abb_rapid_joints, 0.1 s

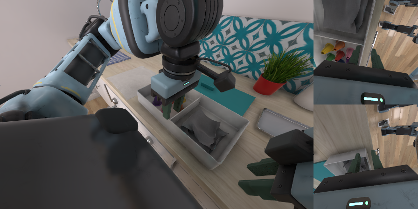R joints 152 25 -92 122 -61 77 6, 344 -25 1016, 0 15 -99, -100 1 1, 32. L joints 137 47 -75 131 116 -103 -3, 349 182 1017, -1 1 -100, -100 1 1, 32. Torso joints 342. Base. Head 49 46. Camera 188 60 1244, 45 53 -72, 76 -65 0
T_ROB_R: MoveAbsJ [151.9,24.8,-91.6,121.6,-61.2,76.6,6.0], vmax, fine, tool0;
T_ROB_R: g_MoveTo 32.0;
T_ROB_L: MoveAbsJ [137.2,47.3,-75.3,130.9,115.9,-102.6,-2.9], vmax, fine, tool0;
T_ROB_L: g_MoveTo 32.5;
Set_torso [342.2];
Set_base [0.0,0.0,0.0];
Set_head [49.4,45.7];

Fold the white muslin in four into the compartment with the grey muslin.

T_ROB_R: MoveAbsJ [151.9,24.6,-91.6,121.5,-61.2,76.6,6.0], vmax, fine, tool0;
T_ROB_L: MoveAbsJ [137.1,47.5,-75.3,130.9,115.9,-102.6,-2.9], vmax, fine, tool0;
Set_base [0.0,5.4,0.0];
